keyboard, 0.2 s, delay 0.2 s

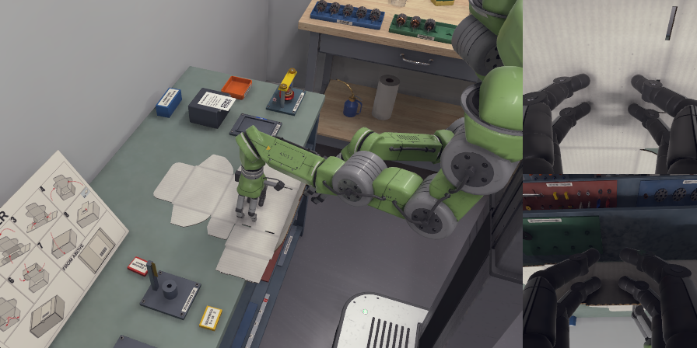R 171 1027 970, -48 86 16, -33 0 -94, 21, tips 18 -18 147, 18 19 147, -18 18 146, -18 -19 147. L -6 1053 920, -1 100 1, -33 0 -94, 44, tips 19 30 146, 18 -30 146, -18 -30 147, -18 30 146. Base. Camera 1921, 2 70 71, 100 -2 0

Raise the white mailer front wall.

R> a15 f1 w5 x1 L> z2
